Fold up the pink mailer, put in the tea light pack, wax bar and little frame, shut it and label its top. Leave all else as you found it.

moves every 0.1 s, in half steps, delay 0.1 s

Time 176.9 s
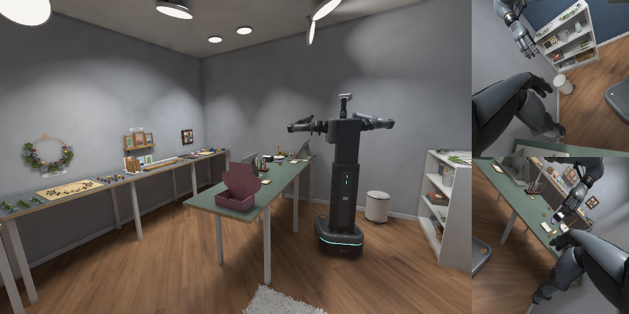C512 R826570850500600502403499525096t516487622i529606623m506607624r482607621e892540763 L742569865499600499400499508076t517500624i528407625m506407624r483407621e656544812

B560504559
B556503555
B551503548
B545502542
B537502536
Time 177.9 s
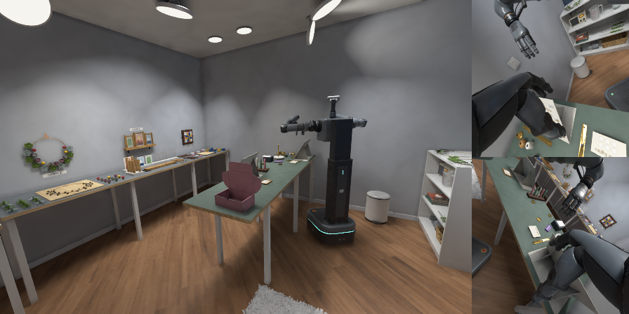C512 R791570906499600502400500496096t516487622i529606623m506607624r482607621e878540848 L707570896500600499402500479076t517500624i528407625m506407624r483407621e639544821

hold
hold
hold
hold
hold
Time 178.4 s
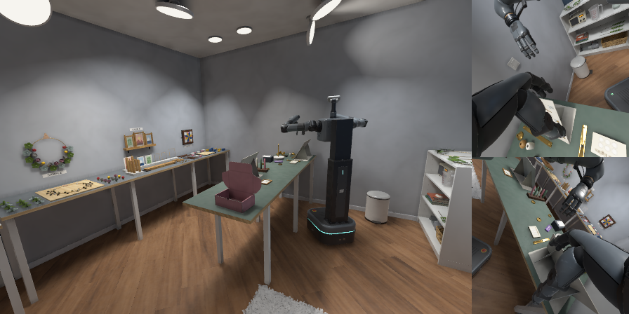C512 R792570905499600502400499496096t516487622i529606623m506607624r482607621e878540848 L708569896500600499402499479076t517500624i528407625m506407624r483407621e639544821

hold
hold
hold
hold
hold
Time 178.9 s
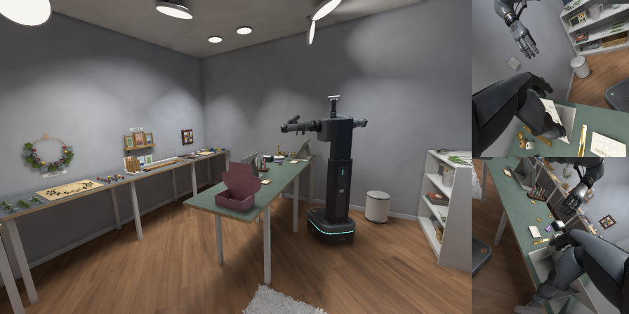C512 R792570905499600502400499496096t516487622i529606623m506607624r482607621e878540848 L708569896500600499402499479076t517500624i528407625m506407624r483407621e639544821

hold
hold
hold
hold
hold
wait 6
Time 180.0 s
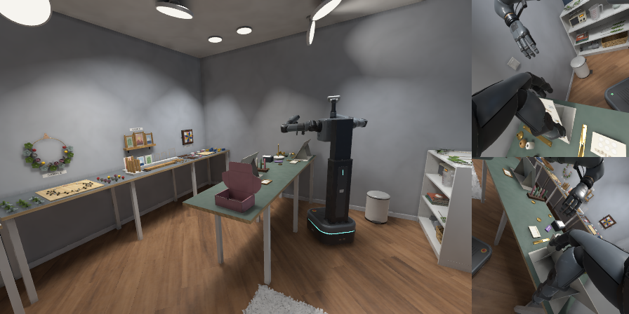C512 R792570905499600502400499496096t516487622i529606623m506607624r482607621e878540848 L708569896500600499402499479076t517500624i528407625m506407624r483407621e639544821

hold
hold
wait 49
L466530505500482500500
L435558510500464500500
L419570511502458501500
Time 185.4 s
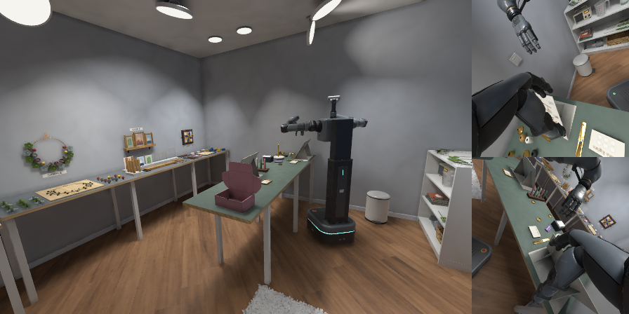C512 R792570906499600502400499496096t516487622i529606623m506607624r482607621e878540848 L703574897500600499405499470076t517500624i528407625m506407624r483407621e638544819

L419570511502458501500
L421570512502456501500
L423570512502456501500
L423570512502458501500e496482464
L423570512502458501500
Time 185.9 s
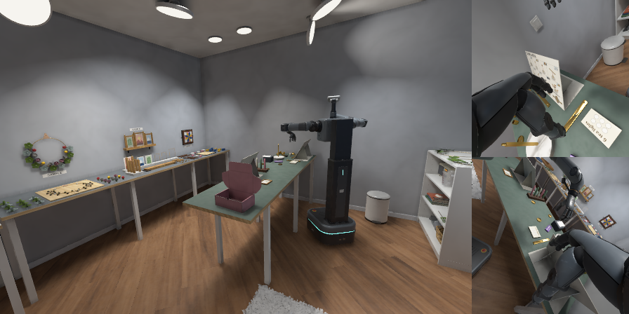C512 R792570905499600502400499496096t516487622i529606623m506607624r482607621e878540848 L682593900500600500424500435076t517500624i528407625m506407624r483407621e635541803

L423568512502458501500
L421570513502458501500
L423570512502456501500
L425570513502456501500
L425570513502458501500
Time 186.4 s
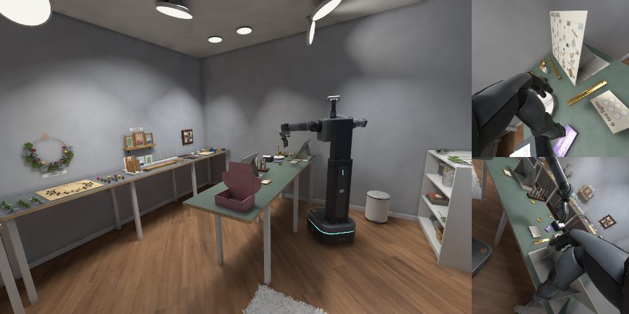C512 R792570905499600502400499496096t516487622i529606623m506607624r482607621e878540848 L660612904500600501457501410076t517500624i528407625m506407624r483407621e634541797

L422570514502458501500
L422570514502456501500
L428566512502458501500
L457542508502474501500
L486516503
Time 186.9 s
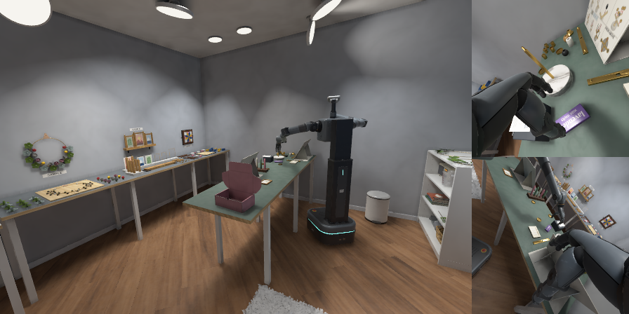C512 R792570905499600502400499496096t516487622i529606623m506607624r482607621e878540848 L640630908500600502493502400076t517500624i528407625m506407624r483407621e635553797

hold
hold
hold
hold
L498498499
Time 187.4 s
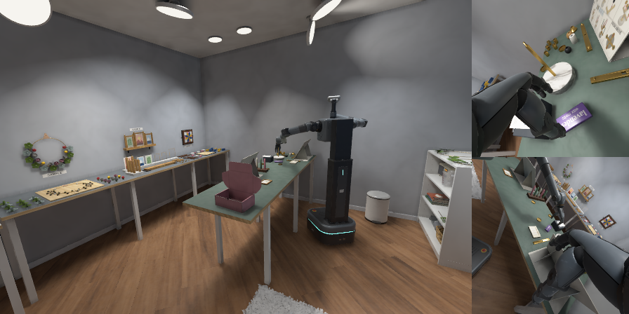C512 R792570905499600502400499496096t516487622i529606623m506607624r482607621e878540848 L640630908500600502495502400076t517500624i528407625m506407624r483407621e636555797

L496496499
hold
hold
hold
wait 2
L500500500
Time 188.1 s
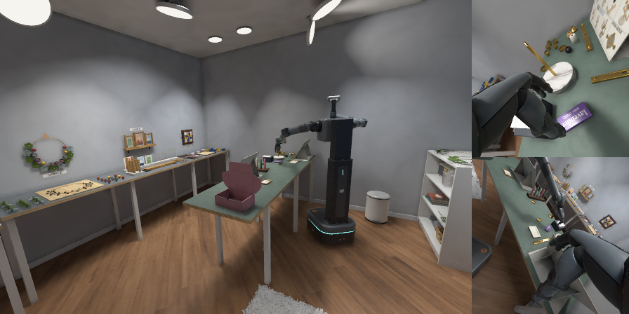C512 R792570905499600502400499496096t516487622i529606623m506607624r482607621e878540848 L639630908500600502495502400076t517500624i528407625m506407624r483407621e636554797

L502514501
L506552500
L510582502
L510588502500502500500
L506578500
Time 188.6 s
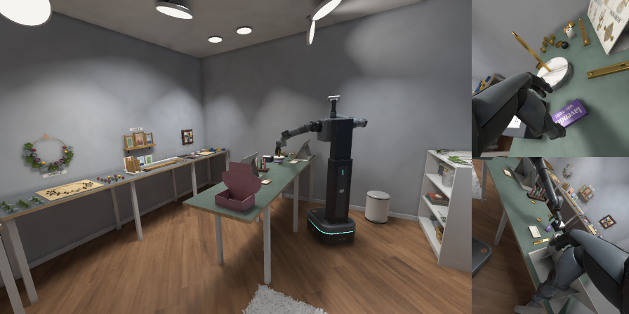C512 R792570905499600502400499496096t516487622i529606623m506607624r482607621e878540848 L641642908500600502494502400076t517500624i528407625m506407624r483407621e637561799

L504564500
L503554499
L500550500
L500544500
hold
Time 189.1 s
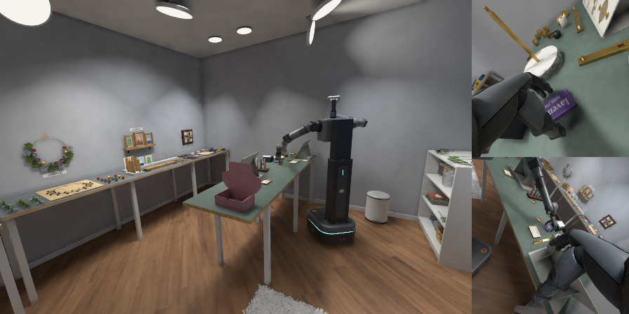C512 R792570905499600502400499496096t516487622i529606623m506607624r482607621e878540848 L641659908500600502494502400076t517500624i528407625m506407624r483407621e642572802

L500506500
hold
hold
hold
hold
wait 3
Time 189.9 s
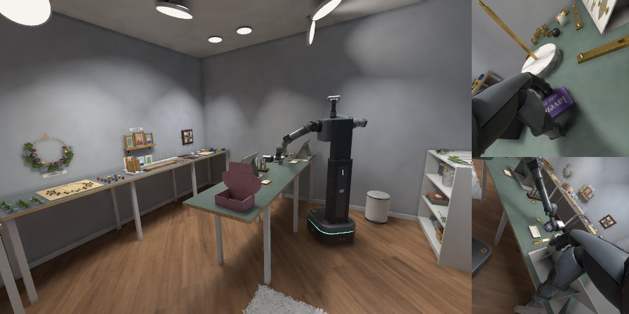C512 R792570905499600502400499496096t516487622i529606623m506607624r482607621e878540848 L641660909500600502494502400076t517500624i528407625m506407624r483407621e643574803

hold
Lt500495500i500503500m500504501r500503500
Lt500494500i500504500m500505501r500504500
Li500504500m500505500r500504500
Lt500495500i500504500m500505500r500505500
Lt500495500i500504500m500505500r500505500
Lt500495500i500504500m500505500r500505500
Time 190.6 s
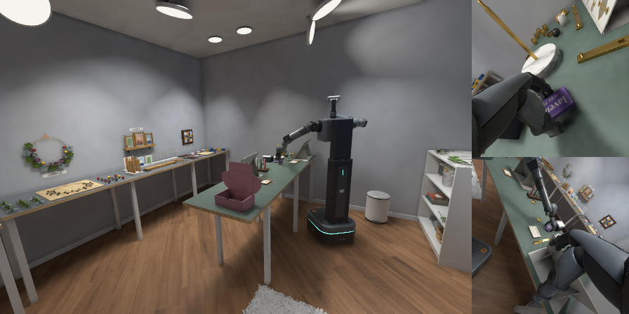C512 R792570905499600502400499496096t516487622i529606623m506607624r482607621e878540848 L641660909500600502494502400063t517493624i527413625m506414625r484413621e643574803

Lt500495500i500504500m500505500r500505500
Li500505500m500505500r500505500
Lt500496500i500505500m500505500r500505500
Lt499496500i500505500m500505500r500505500
Lt499496500i500505500m500505500r500505500
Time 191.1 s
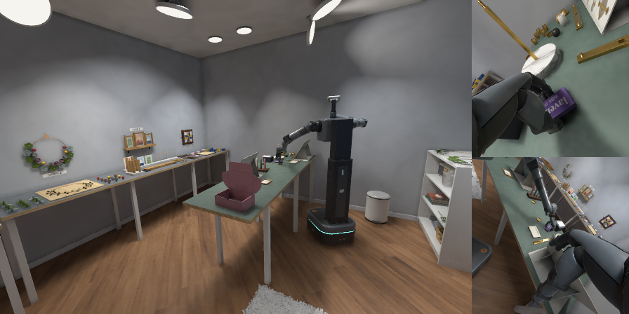C512 R792570905499600502400499496096t516487622i529606623m506607624r482607621e878540848 L641660909500600502494502400050t517486624i527419625m506421625r484420621e643574803

Lt500496500i500505500m500505500r500505500
Lt500501500i500505500m500500499r500505500
Lt500499500i500501500m500501500r500505500
Lt500493499i500502499m500502499r500501500
Lt501486498i500504499m500504499r500501500
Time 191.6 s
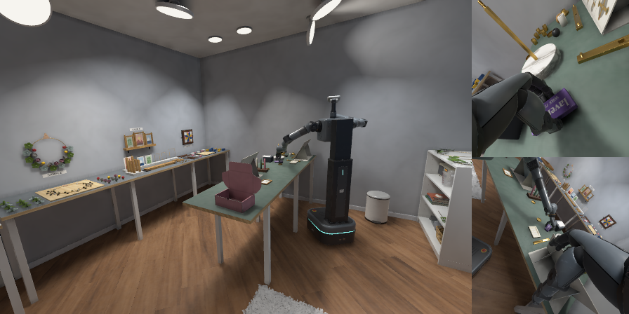C512 R792570905499600502400499496096t516487622i529606623m506607624r482607621e878540848 L641660909500600502494502400046t517487624i526424625m506424625r485426621e643574803

Lt501485498i500506499r500502499
Lm500504499
Lt500486498i499507499m500505499
Lr500502500
hold
hold
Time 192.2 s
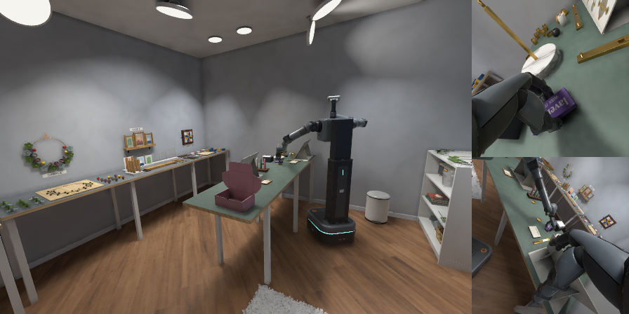C512 R792570905499600502400499496096t516487622i529606623m506607624r482607621e878540848 L641661909500600502494502400043t517484623i526424624m506425624r485425621e643574803

L500478500
L500458500
L500446500
L500440500
L500424500e479450492
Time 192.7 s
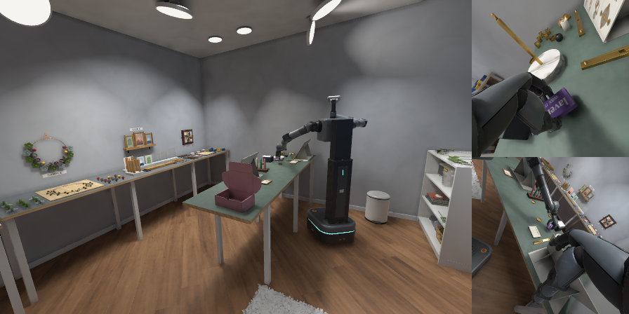C512 R792570905499600502400499496096t516487622i529606623m506607624r482607621e878540848 L641652909500600502494502400043t517484623i526424624m506425624r485425621e641570801

L502410501e478438490
L500404500
L500404500
L500404500
L501408503
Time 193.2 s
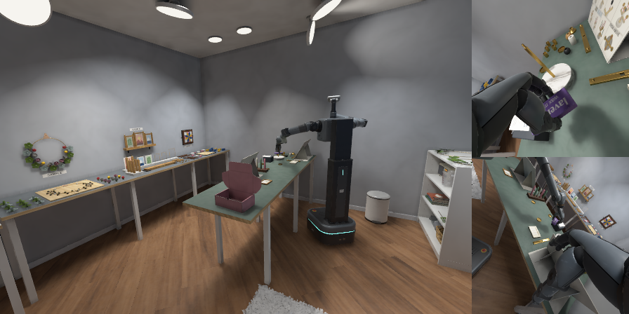C512 R792570905499600502400499496096t516487622i529606623m506607624r482607621e878540848 L641627909500600502494502400043t517484623i526424624m506425624r485425621e636555798

L500444500
L500482500
hold
hold
hold
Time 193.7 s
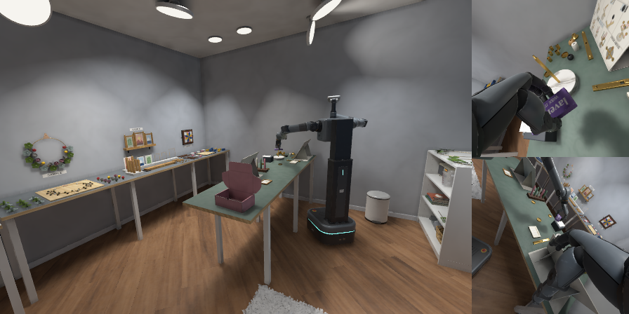C512 R792570905499600502400499496096t516487622i529606623m506607624r482607621e878540848 L641617909500600502494502400043t517484623i526424624m506425624r485425621e634547797

hold
hold
hold
hold
hold
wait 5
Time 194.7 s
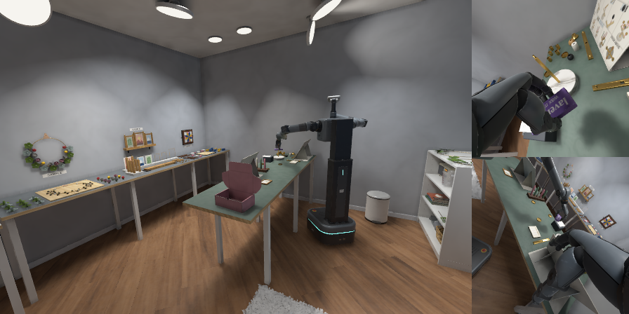C512 R792570905499600502400499496096t516487622i529606623m506607624r482607621e878540848 L641617909500600502494502400043t517484623i526424624m506425624r485425621e634547797

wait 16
R460512494500506500500 L508468484500524500500
R418524487500512500500 L515438469498548499500
R398526482499516502500 L519424466497556501500
R398526482499516502500 L521424465498558499500
R397528484499516502500 L521424465498558499500
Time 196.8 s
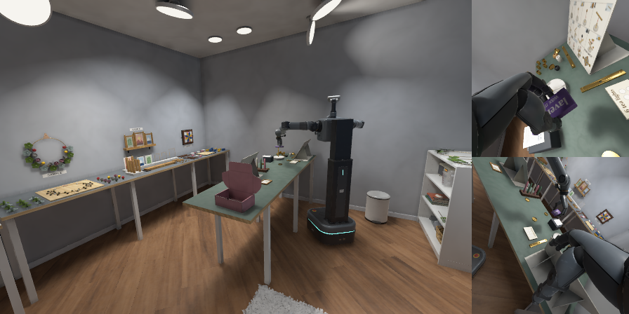C512 R775575903500600501400499505096t516487622i529606623m506607624r482607621e874544855 L645605903500600502462501408043t517484623i526424624m506425624r485425621e634536795

R399528484501516503500 L523424466498558499500
R398526482501514503500 L523422466498558499500
R400526482501514503500 L521424465498558499500
R400528482501516503500 L521424465496558499500
R398528482499516502500 L521424465496558499500
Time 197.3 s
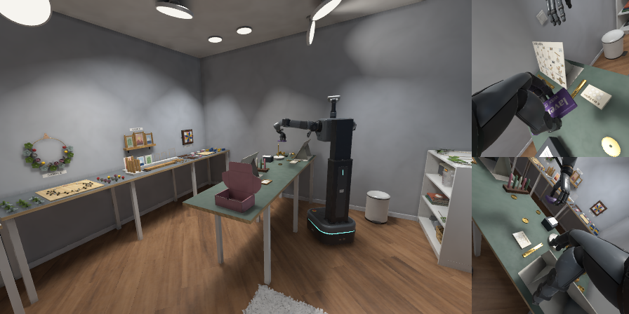C512 R749582899499600501402499519096t516487622i529606623m506607624r482607621e859552868 L651585894500600502420501440043t517484623i526424624m506425624r485425621e635527793

R397528484499516502500 L521424465498558499500
R399528484501516503500 L521430467498554499500
R400528482501516503500 L513454477498534499500
R401528481502516501500
R401532481502514501500 L501496498498502499500
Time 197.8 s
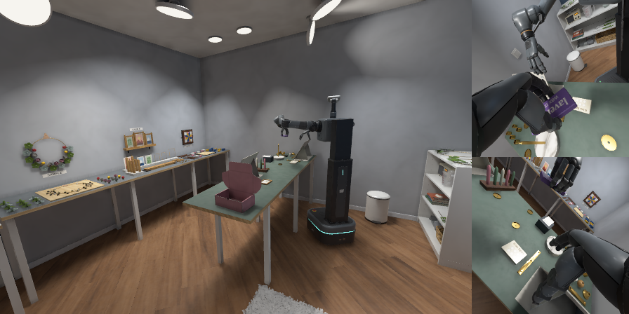C512 R722590895499600501406499534096t516487622i529606623m506607624r482607621e836559877 L655569886500600501402500478043t517484623i526424624m506425624r485425621e635530797

R400536482499514502500e405514508
R404540484499516502500
R410546484501516503500
R420560486501516503500
R434574489501514503500
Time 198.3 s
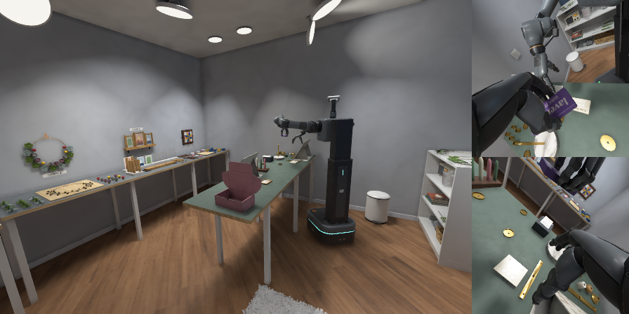C512 R697601891499600501411499546096t516487622i529606623m506607624r482607621e811564879 L655569886500600500402500478043t517484623i526424624m506425624r485425621e635530797

R460588492501512503500
R486598497499508502500
R500604500499508502500e496540477
R503598499
R501560498502504501500
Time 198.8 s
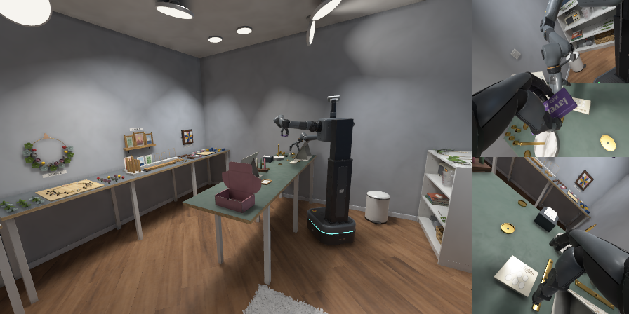C512 R690626890498600501416498555096t516487622i529606623m506607624r482607621e802574872 L655569886500600500402500478043t517484623i526424624m506425624r485425621e635530797

R499520497
hold
R502500501
hold
hold
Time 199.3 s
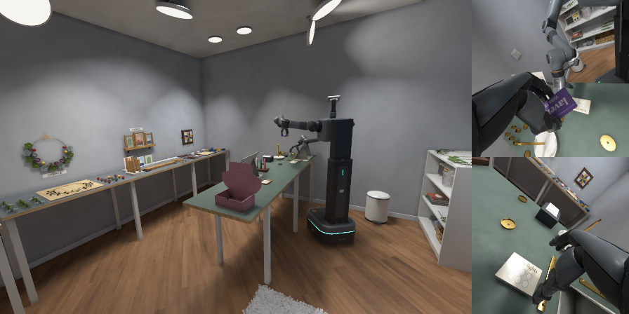C512 R689631890498600502417498556096t516487622i529606623m506607624r482607621e801577870 L655569886500600500402500478043t517484623i526424624m506425624r485425621e635530797

R500498500
R497494501 L503500499
hold
R498498499
hold
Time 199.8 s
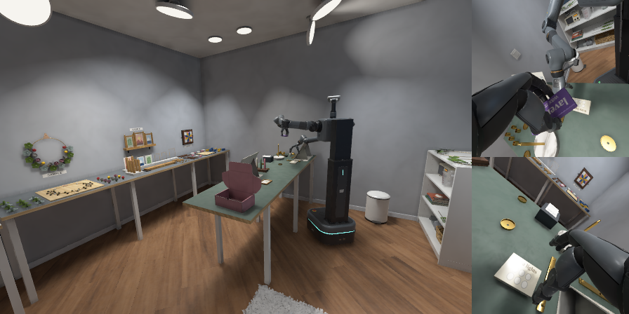C512 R689631890498600502417498556096t516487622i529606623m506607624r482607621e801577870 L655569886500600500402500478043t517484623i526424624m506425624r485425621e635530797

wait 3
R501506498
R495540490
R488574481
R486586480500498500500
R489582483
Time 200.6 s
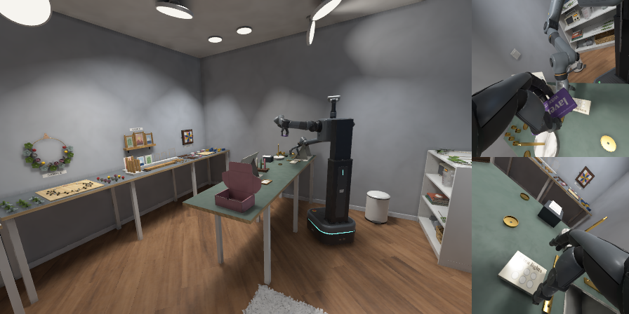C512 R688639888498600501417498556096t516487622i529606623m506607624r482607621e799580867 L656569886500600500402500478043t517484623i526424624m506425624r485425621e635530797

R495570490
R500558496e487514483
R500552500
R502548501
R501530498
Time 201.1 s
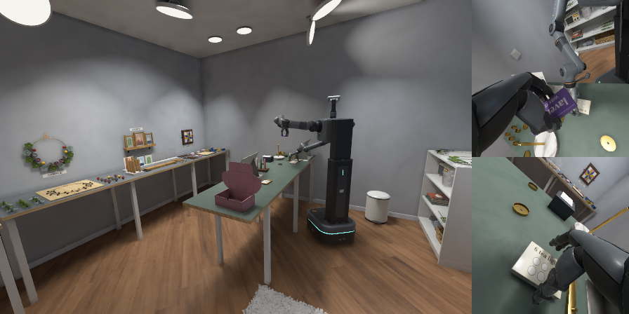C512 R686657886498600501417498555096t516487622i529606623m506607624r482607621e794586861 L655569886500600500402500478043t517484623i526424624m506425624r485425621e635530797

hold
hold
hold
hold
R500500500 Lr500503499
hold
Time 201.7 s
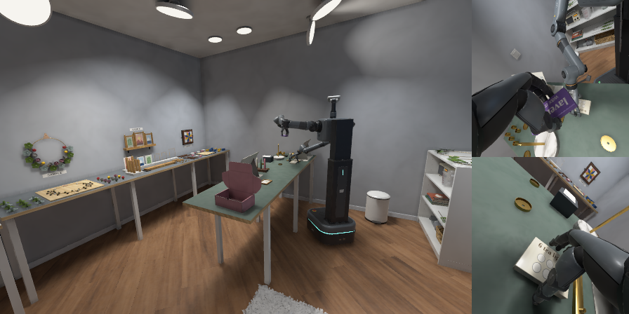C512 R686661886498600501417498555096t516487622i529606623m506607624r482607621e793587859 L655569886500600500402500478043t517484623i526424624m506425624r485425621e635530797

hold
hold
R500498500t500511502i500496501m500495500r501494500
R500496500
Ri500496501m500495500r500495500
Rt500504500i499494500m500495500r501494500
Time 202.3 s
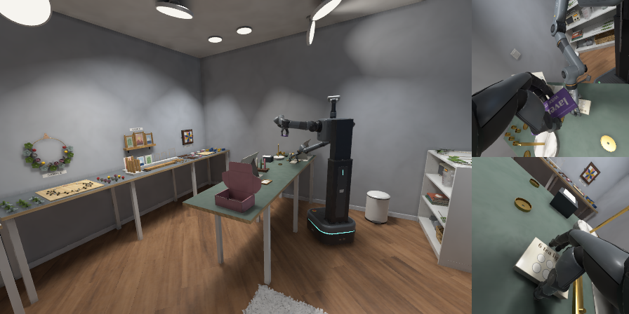C512 R686661886498600501417498555091t517496624i529603624m506603624r482602621e793587859 L655569886500600500402500478043t517484623i526424624m506425624r485425621e635530797

Rt500503500m500495500
Rt500503500i500495500m500495500r501494500
Rt500504500i500495500m500495500r501494500
Rt500504500i499495500m500495500r501494500
Rt500499500i500499500m500495500r500500501
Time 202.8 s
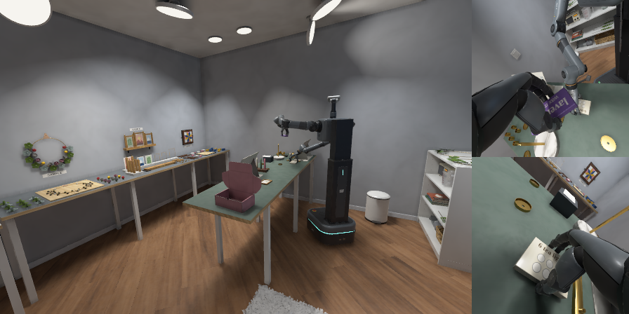C512 R686661886498600501417498555079t517501624i528595625m506596624r483594621e793587859 L655569886500600500402500478043t517484623i526424624m506425624r485425621e635530797

R500498500i500501500m500495500r500501500
R501496498t500503500i500498500m500500501r500499500
Rt500510501i500495501m500499500r500499500
Rt500515501i499492501m500498500r500498500
Rt501515501i499492501m500496500r500498500
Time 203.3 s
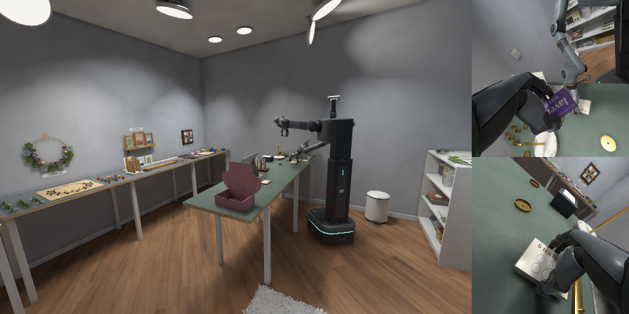C512 R686660886498600501417498555076t517501624i528593625m506594625r483593621e793587859 L655569886500600500402500478043t517484623i526424624m506425624r485425621e635530797

hold
Ri499492500r500497500
R500492500
R500472500
R500450500
R502432501
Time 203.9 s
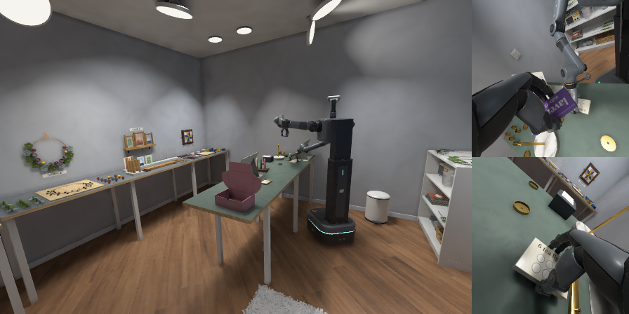C512 R686656886498600501417498555075t517501624i528592625m506593625r483593621e794586860 L655569886500600500402500478043t517484623i526424624m506425624r485425621e635530797

R500420500e514472531
R500406500e513464535
R500396500e512462532
R500394500500496500500e508460531
R500394500500494500500e506458530
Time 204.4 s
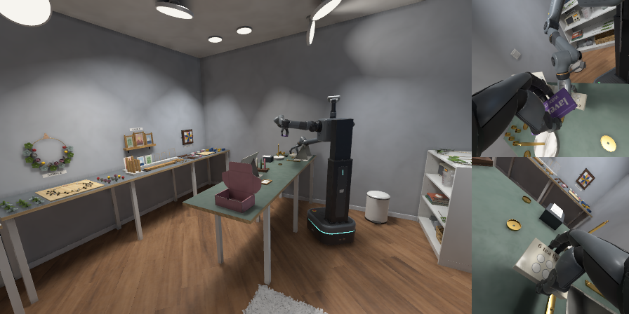C512 R686632886498600502416498555075t517501624i528592625m506593625r483593621e798579868 L655569886500600500402500478043t517484623i526424624m506425624r485425621e635530797

R501392498498494499500
R501392498498492499500
R506394502500490500500
R516396504501490498500
R536404507501490498500
